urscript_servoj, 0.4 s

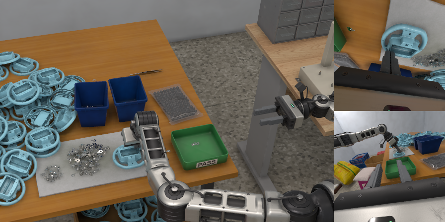R joints 63 24 -68 83 -34 37 -80, 489 103 134, 0 100 0, 100 0 1, 38. L joints 83 69 -81 75 84 -65 6, 560 486 45, 47 0 -88, 0 100 0, 1. Torso joints 217. Camera -650 806 1304, 71 -24 -66, -30 -95 3
servoj([1.1012, 0.4132, -1.1934, 1.4530, -0.5905, 0.6420, -1.3955]) # right
rq_move(168) # right
servoj([1.4530, 1.2027, -1.4084, 1.3029, 1.4627, -1.1275, 0.1094]) # left
rq_move(254) # left
set_torso([0.217])

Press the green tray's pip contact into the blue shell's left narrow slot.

servoj([1.1012, 0.4127, -1.1933, 1.4522, -0.5906, 0.6421, -1.3954]) # right
servoj([1.4816, 1.1165, -1.4109, 1.1753, 1.4811, -1.2485, 0.0583]) # left
rq_move(255) # left
